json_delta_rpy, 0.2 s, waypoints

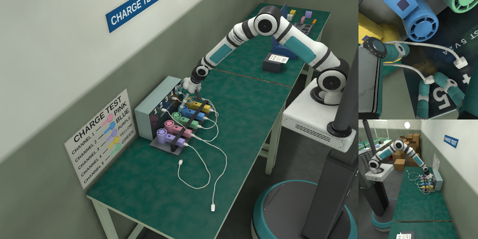R 749 180 126, 49 9 -87, 86 13 50, 58, tips 0 -34 147, 113 -36 129, 14 36 146, -13 36 146, -113 -37 129. Base. Camera -248 1256 1218, 53 -54 -65, -75 -65 -7

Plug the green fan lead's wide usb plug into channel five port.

{"arm": {"position": {"x": -2.8, "y": -0.7, "z": 8.0}, "rotation": {"roll": -0.9, "pitch": 4.6, "yaw": 0.0}, "thumb": {"thumb_x": 0.0, "thumb_y": 2.0, "thumb_z": -1.0}, "index": {"index_x": 0.0, "index_y": -0.7, "index_z": 0.0}, "middle": {"middle_x": 1.0, "middle_y": 1.0, "middle_z": 0.0}, "ring": {"ring_x": -1.0, "ring_y": -1.0, "ring_z": 0.0}, "little": {"little_x": 0.0, "little_y": 0.0, "little_z": 0.2}}}
